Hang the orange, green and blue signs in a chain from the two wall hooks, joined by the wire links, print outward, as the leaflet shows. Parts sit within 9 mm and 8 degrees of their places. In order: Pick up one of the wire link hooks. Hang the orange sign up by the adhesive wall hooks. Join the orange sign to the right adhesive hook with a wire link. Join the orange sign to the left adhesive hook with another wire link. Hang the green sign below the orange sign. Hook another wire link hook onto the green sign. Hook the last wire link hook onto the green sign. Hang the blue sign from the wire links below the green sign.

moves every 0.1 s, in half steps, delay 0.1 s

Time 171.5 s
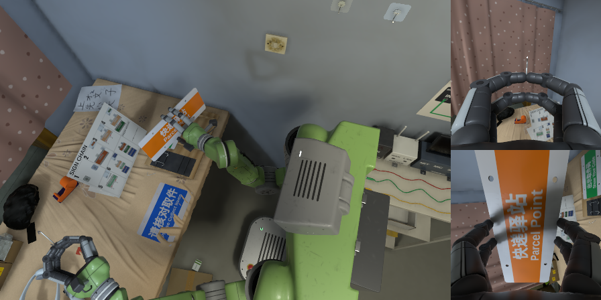C564 R443713371427530561523596481103t518439647i518558647m482558647r482439647e526763331 L389669265425481563564500577000t518507630i518494631m482494630r482505630e476746230

B470534500
B477527500
B483519500
B490511500
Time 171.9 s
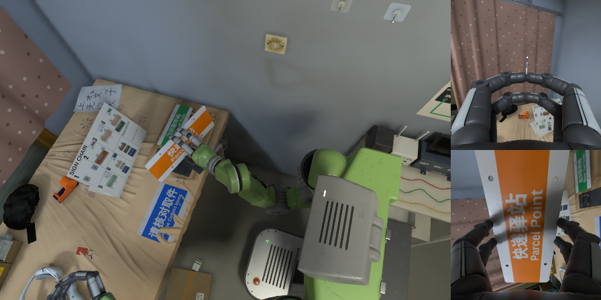C564 R450713354427529561522596481103t518439647i518558647m482558647r482439647e532763316 L396668248425481563564500577000t518507630i518494631m482494630r482505630e482746216

hold
L501500510500500500500 B500501496
Rt500522501r500542499 B500500489
B500500482
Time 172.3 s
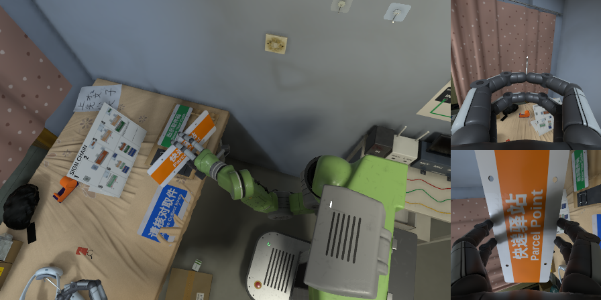C564 R451714354427530562522595480103t518439647i518558647m482558647r482439647e533763315 L396669249425482564565500576000t518507630i518494631m482494630r482505630e482747215

B500500475
B500500469
R506498498 B500500462
B500500455
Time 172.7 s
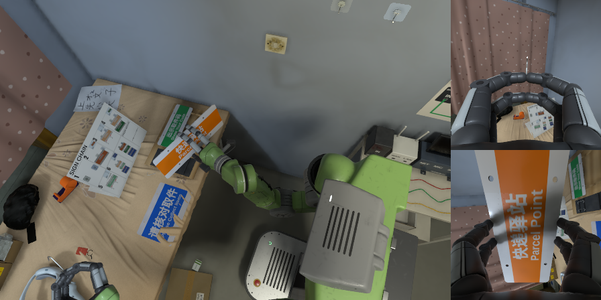C564 R458713361432530567521596479103t518439647i518558647m482558647r482439647e538763317 L396669260430481569570500571000t518507630i518494631m482494630r482505630e478747222

B500500449
B500500444
B500500439
B500500434
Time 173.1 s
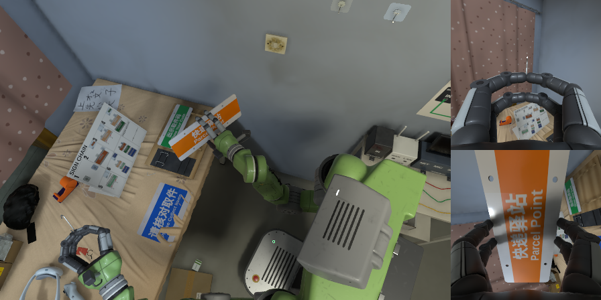C564 R474714376443530577517595476103t518439647i518558647m482558647r482439647e547763320 L397669286442482579580500559000t518507630i518494631m482494630r482505630e473747236

B500500429
B500500426
B500500422
B500500419
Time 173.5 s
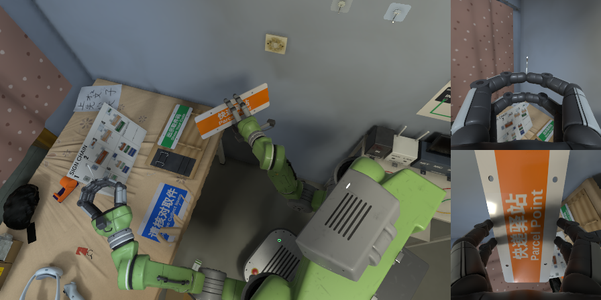C564 R500713391460530587512595473103t518439647i518558647m482558647r482439647e560763322 L406669319459481589591500541000t518507630i518494631m482494630r482505630e469747255

B500500417
B500500415
B500500413
B500500412
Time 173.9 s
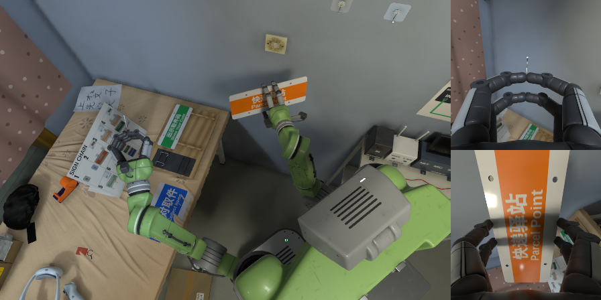C564 R534713402483530594505595471103t518439647i518558647m482558647r482439647e575763320 L425669356483482597598500518000t518507630i518494631m482494630r482505630e470747278

B500500412
B500500412
B500500414
B500500415
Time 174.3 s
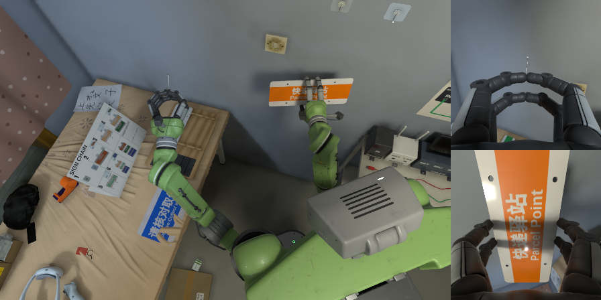C564 R571713404507530595497595470103t518439647i518558647m482558647r482439647e589763314 L453669387508482598600500492000t518507630i518494631m482494630r482505630e477747300

B500500417
B500500420
B500500423
B500500426
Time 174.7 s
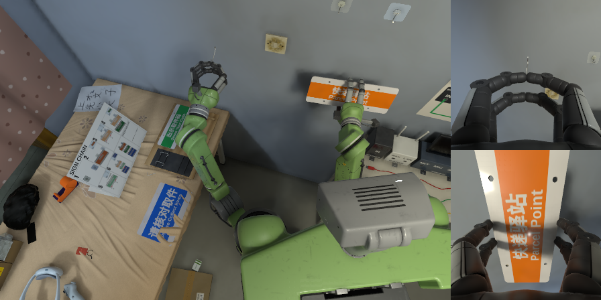C564 R605713398530530591490595472103t518439647i518558647m482558647r482439647e601763306 L486669409531482593595500468000t518507630i518494631m482494630r482505630e489747319

B500500431
B500500435
B500500440
B500500445
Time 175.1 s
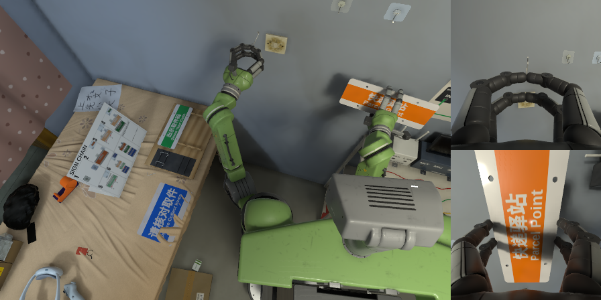C564 R631713386547530583485595474103t518439647i518558647m482558647r482439647e608763297 L517669421549482585587500450000t518507630i518494631m482494630r482505630e501747332

B500500451
B500500456
B500500464
Rr500543499 B500500470
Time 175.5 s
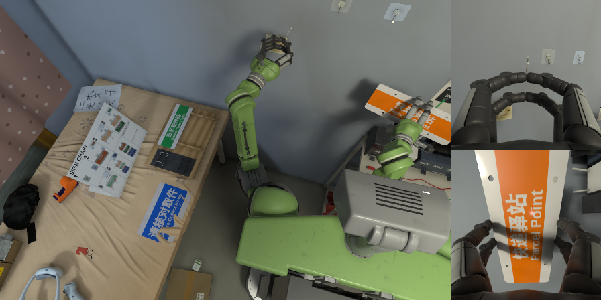C564 R647713375558530575481595477103t518439647i518558647m482558647r482439647e613763291 L540669425560482578579500439000t518507630i518494631m482494630r482505630e511747339

B500500477
B500500483
B500500490
hold
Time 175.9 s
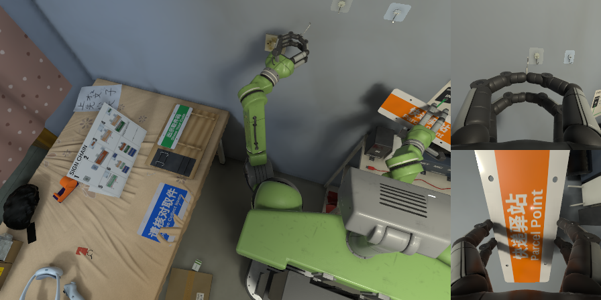C564 R654713369563530572480595478103t518439647i518558647m482559647r482439647e614763288 L550669426565482574575500434000t518507630i518494631m482494630r482505630e515747341

hold
hold
hold
L501498497
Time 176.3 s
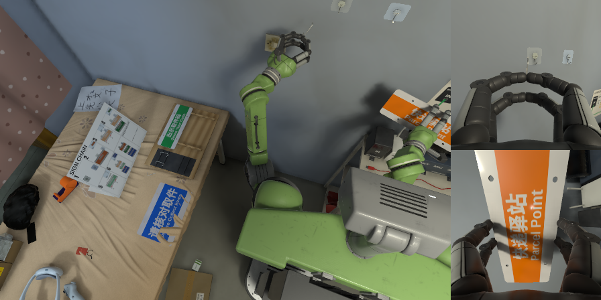C564 R655713369563530571480595478103t518439647i518558647m482559647r482439647e614763288 L551669426565482573575500433000t518507630i518494631m482494630r482505630e515747341

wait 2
R487494509502498499500
R469486525504494499500
R452480542503492497500
R437474554505488496500
